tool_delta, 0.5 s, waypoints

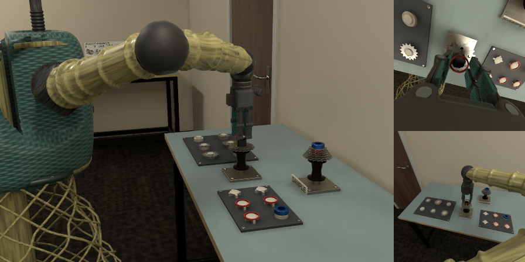R 137 408 1363, 0 100 0, 22 0 -97, 38. Base. Camera 564, -1 28 96, 100 3 0

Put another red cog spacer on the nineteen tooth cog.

R501499504501500500490 B500500500
